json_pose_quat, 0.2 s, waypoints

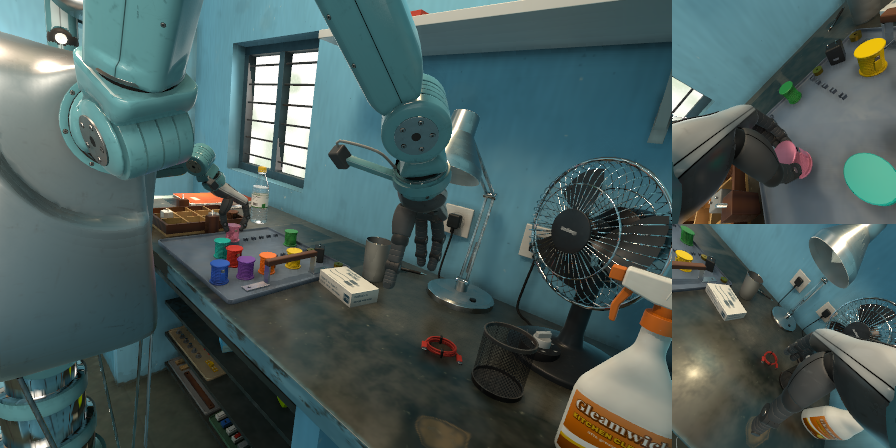R 302 -500 206, 0 0 -100, 100 0 0, 96, tips 15 -12 123, 21 106 124, 4 106 125. L 496 140 65, 0 -1 -100, -99 14 0, 29, tips 15 -24 124, 21 -68 125, 4 -70 125. Base. Camera -135 -672 376, 79 56 -25, 60 -79 13
{"right": {"position": [0.302, -0.500, 0.206], "rotation": [0.000, -0.707, -0.707, 0.000], "gripper": 0.096, "thumb": [0.015, -0.012, 0.123], "index": [0.021, 0.106, 0.124], "middle": [0.004, 0.106, 0.125]}, "left": {"position": [0.496, 0.140, 0.065], "rotation": [0.001, 0.657, -0.754, 0.002], "gripper": 0.029, "thumb": [0.015, -0.024, 0.124], "index": [0.021, -0.068, 0.125], "middle": [0.004, -0.070, 0.125]}, "base": [0.000, 0.000, 0.000]}

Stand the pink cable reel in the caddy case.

{"left": {"position": [0.503, 0.157, 0.103], "rotation": [0.002, 0.657, -0.754, 0.002], "gripper": 0.014, "thumb": [0.017, -0.049, 0.116], "index": [0.020, -0.049, 0.119], "middle": [0.004, -0.059, 0.122]}}
